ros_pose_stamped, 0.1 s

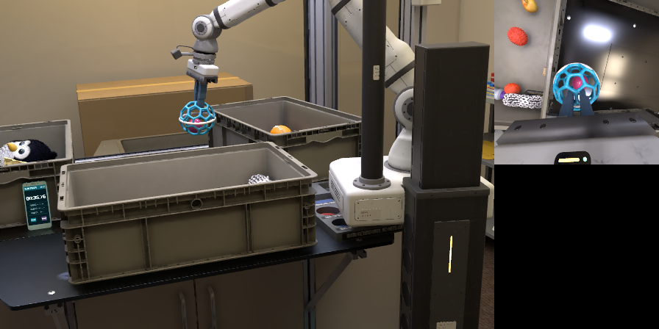R 325 575 316, 5 17 -98, 86 50 14, 11. Base. Camera -1403 472 626, 96 -2 -28, -3 -100 -5
pose: {position: {x: 0.3250, y: 0.5751, z: 0.3163}, orientation: {x: -0.494, y: -0.865, z: -0.090, w: 0.020}}
gripper: {position: 0.0106}
base: {forward: 0.0000, left: 0.0000, turn_left: 0.000}

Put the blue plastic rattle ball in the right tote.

pose: {position: {x: 0.3791, y: 0.5484, z: 0.3168}, orientation: {x: -0.436, y: -0.893, z: -0.110, w: -0.015}}
gripper: {position: 0.0000}
base: {forward: 0.0001, left: 0.0001, turn_left: 0.000}
